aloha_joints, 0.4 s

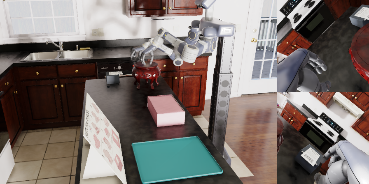R joints 40 37 -38 96 45 -62 -16, 610 -188 176, 40 21 -89, 81 37 45, 16, tips 15 24 124, 16 68 125, 6 43 74, -10 40 66, -21 39 60. L joints 53 91 -72 109 67 -86 54, 499 195 252, -2 0 -100, -100 0 2, 26, tips 15 -26 125, 21 -67 126, 4 -67 125, -12 -68 122, -27 -70 109. Torso joints 676. Base. Camera 540 2009 750, 1 -93 -37, -100 -1 -2
[0.927, 1.582, -1.265, 1.900, 1.168, -1.493, 0.939, 0.27, 0.015, -0.026, 0.125, 0.021, -0.067, 0.126, 0.004, -0.067, 0.125, -0.012, -0.068, 0.122, -0.027, -0.070, 0.109, 0.700, 0.643, -0.671, 1.668, 0.784, -1.079, -0.280, 0.17, 0.015, 0.024, 0.124, 0.016, 0.068, 0.125, 0.006, 0.043, 0.074, -0.010, 0.040, 0.066, -0.021, 0.039, 0.060, 0.676, 0.000, 0.000, 0.000]

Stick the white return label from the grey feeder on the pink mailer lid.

[0.928, 1.582, -1.264, 1.901, 1.168, -1.493, 0.939, 0.27, 0.015, -0.026, 0.125, 0.021, -0.067, 0.126, 0.004, -0.067, 0.125, -0.012, -0.068, 0.122, -0.027, -0.070, 0.109, 0.699, 0.624, -0.666, 1.556, 0.938, -0.943, -0.502, 0.10, 0.015, 0.027, 0.125, 0.015, 0.067, 0.126, 0.006, 0.043, 0.074, -0.010, 0.040, 0.066, -0.022, 0.039, 0.060, 0.676, 0.000, 0.000, 0.000]
